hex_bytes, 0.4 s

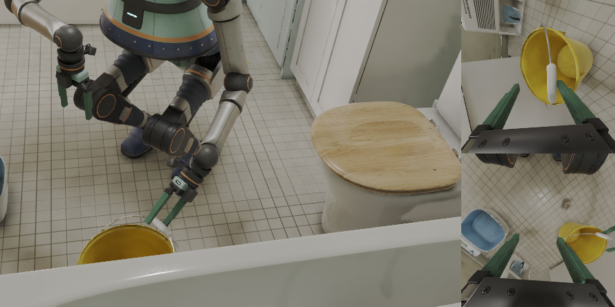R -329 971 1190, 0 100 0, 85 0 -52, 80. L -74 1162 958, -53 67 -52, 46 74 49, 80. Camera 1527, 8 67 73, 99 -11 0

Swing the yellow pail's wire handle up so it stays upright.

8008008008008008000008235069545C87FD7F1000
